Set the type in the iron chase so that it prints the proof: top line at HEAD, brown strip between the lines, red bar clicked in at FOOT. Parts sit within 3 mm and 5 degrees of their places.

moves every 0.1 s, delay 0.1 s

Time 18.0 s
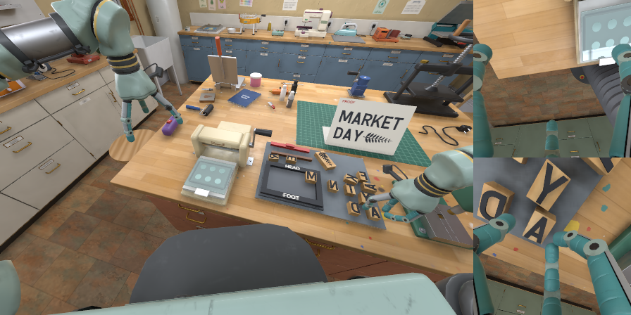C549 R623625301500600500597500475034t500444646i508505647m491505647e647550236 L436572349500600500600500510142t500582647i571459647m429459647e392524295

R497508500
hold
hold
hold
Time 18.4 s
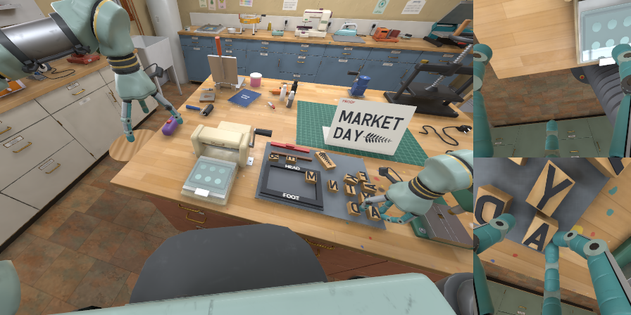C549 R622629301500600500597500474034t500444646i508505647m491505647e647550238 L436572349500600500600500510142t500582647i571459647m429459647e392524295

hold
Rt500520500
hold
hold
hold
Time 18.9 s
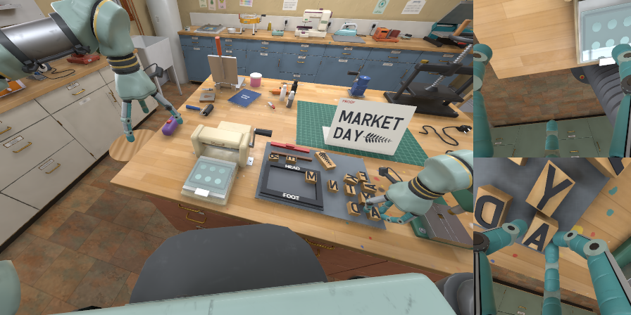C549 R622629301500600500597500474025t500458647i508505647m491505647e647550238 L436572349500600500600500510142t500582647i571459647m429459647e392524295

Rt500506500
Rt500508499i501498500m501499500
Rt500509499m501498500
Rt500509498i501496499m501496499
Rt500509497i501495499m501495499
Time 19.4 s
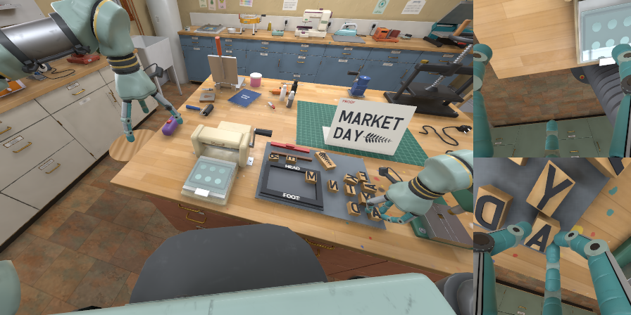C549 R622629301500600500597500474022t500464647i509506647m491507647e647550238 L436572349500600500600500510142t500582647i571459647m429459647e392524295

Rt500509497i500494499m501493498
hold
R499499499
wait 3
R499489499
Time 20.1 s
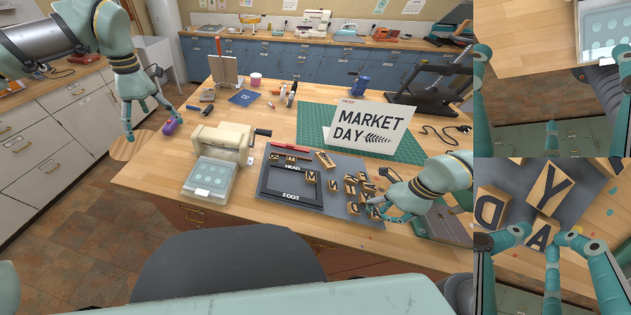C549 R622629301500600500597500474022t500464647i509506647m492506647e647550238 L436572349500600500600500510142t500582647i571459647m429459647e392524295

R498479499
R494471503
R487471507
R472476518
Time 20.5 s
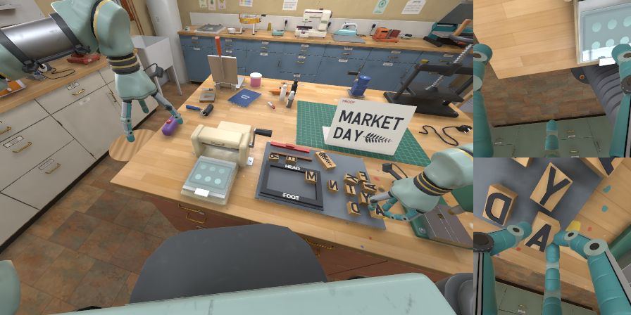C549 R622624301500600500597500474022t500464647i509506647m492506647e647549237 L436572349500600500600500510142t500582647i571459647m429459647e392524295

R458483528
R446490537
R440495540e489508573
R437497541e483507576
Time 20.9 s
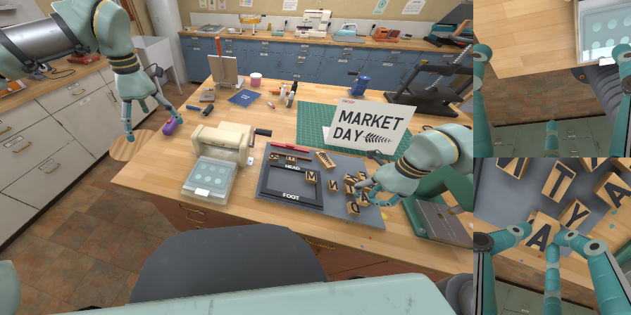C549 R608618311500600500597500474022t500464647i509506647m492506647e646551249 L436572349500600500600500510142t500582647i571459647m429459647e392524295

R436498541e477506576
R436499541e471505576
R437500541e466506573
R439502541e461508569
